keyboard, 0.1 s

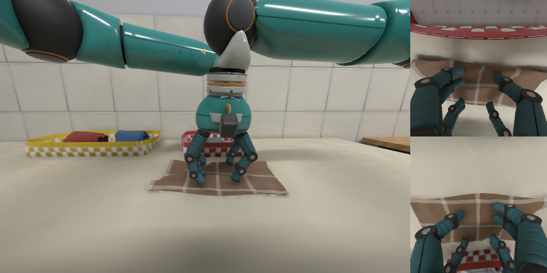R 26 126 244, -3 99 14, -100 -3 -1, 49, tips 0 -34 146, 12 33 147, -12 33 147. L 28 127 330, -3 99 -14, 100 4 1, 50, tips 0 34 146, 12 -33 147, -12 -33 147. Base. Head -3 12. Camera 933, 0 21 98, 100 0 0

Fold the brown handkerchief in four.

R> a1 f1 e1 L> f1 e1
